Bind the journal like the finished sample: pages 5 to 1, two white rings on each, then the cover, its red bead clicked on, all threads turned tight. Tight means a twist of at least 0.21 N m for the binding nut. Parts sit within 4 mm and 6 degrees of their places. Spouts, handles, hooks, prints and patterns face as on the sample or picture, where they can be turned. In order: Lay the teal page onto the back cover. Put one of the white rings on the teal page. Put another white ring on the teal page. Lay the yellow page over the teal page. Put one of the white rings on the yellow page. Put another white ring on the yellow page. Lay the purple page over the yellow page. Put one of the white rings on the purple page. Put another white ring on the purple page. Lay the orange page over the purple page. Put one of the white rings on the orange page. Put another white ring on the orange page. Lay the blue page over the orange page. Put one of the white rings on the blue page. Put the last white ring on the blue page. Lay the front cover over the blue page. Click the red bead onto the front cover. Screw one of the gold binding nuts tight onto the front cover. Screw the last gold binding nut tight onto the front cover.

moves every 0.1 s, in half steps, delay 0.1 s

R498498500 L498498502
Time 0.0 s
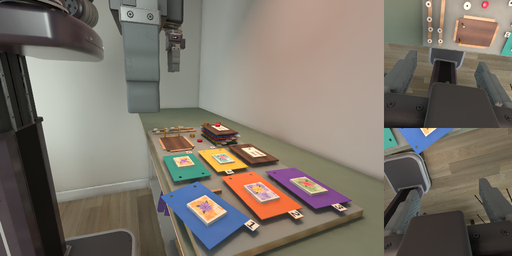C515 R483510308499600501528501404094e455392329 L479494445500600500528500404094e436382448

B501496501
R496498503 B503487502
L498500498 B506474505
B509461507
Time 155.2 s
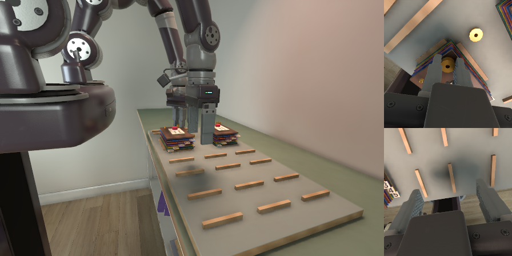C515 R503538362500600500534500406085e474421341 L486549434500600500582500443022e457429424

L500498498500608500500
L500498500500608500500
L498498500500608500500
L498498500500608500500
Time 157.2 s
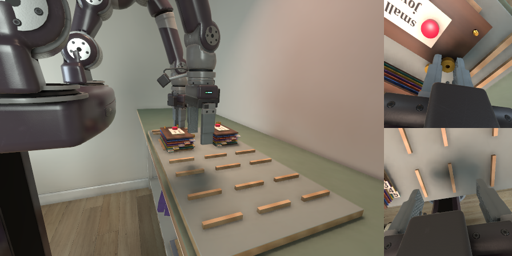C515 R503538363500600500534500406085e474421341 L486549434501600500427500569022e457429424

hold
hold
L500500498500494500500
L500498498500458500500
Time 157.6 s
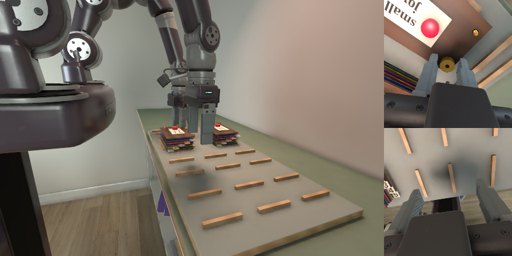C515 R503538363500600500534500406085e474421341 L486549434500600500426500568033e457429424

L498498498500418500500
L498498500500398500500
L498498500500394502500
L498498498500394502500
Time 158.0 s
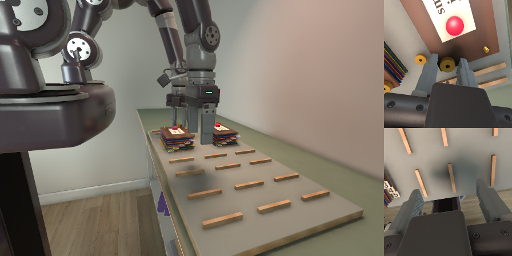C515 R503538363500600500534500406085e474421341 L486549434500600500401500514033e457429424

L498498498500396500500
L498498498502394500500
L500498500502394500500
L500500500500396500500
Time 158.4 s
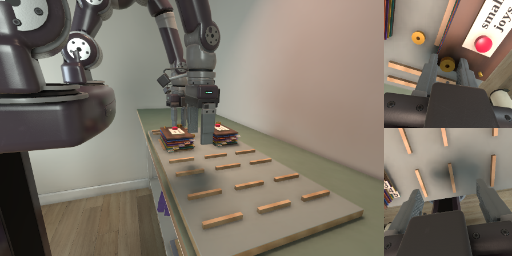C515 R503538363500600500534500406085e474421341 L486549434500600500420500440033e457429424

L498500500500394500500
L498498498500394500500
L498498498500396500500
L498498498500394500500
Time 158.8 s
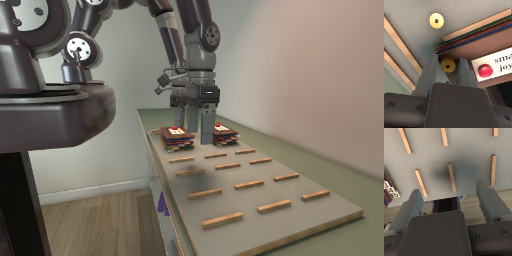C515 R503538363500600500534500406085e474421341 L486549434500600500486500401033e457429424

L498498498500394500500
L498498498500396500500
L500498500500394500500
L500498500500394500500
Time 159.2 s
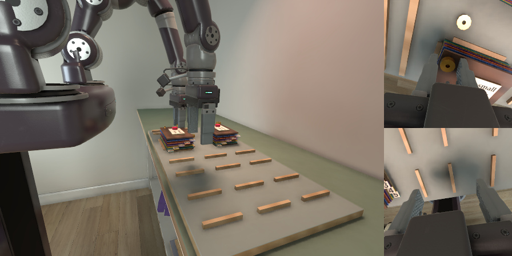C515 R503538363500600500534500406085e474421341 L486549434500600500560500420033e457429424

L498498498500394500500
L498498498500394500500
L498498498502396500500
L498500500502396500500
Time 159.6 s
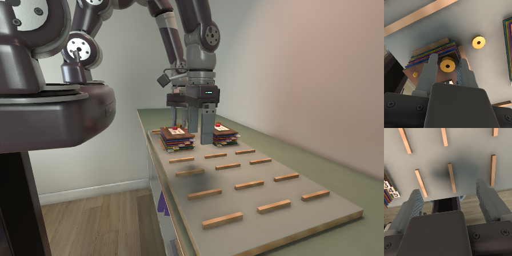C515 R503538363500600500534500406085e474421341 L486549434500600500597500476033e457429424

L498500500500394500500
L500498500500394500500
L500498498500402500500
L498498498500438500500
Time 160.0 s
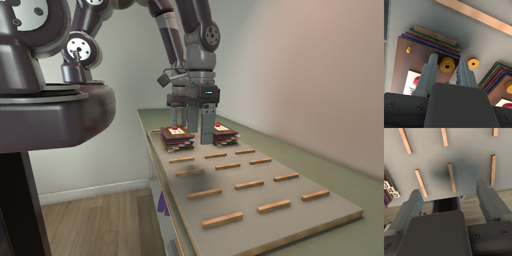C515 R503538363500600500534500406085e474421341 L486549434500600500580500559033e458429424

hold
hold
hold
L500498498500500500467
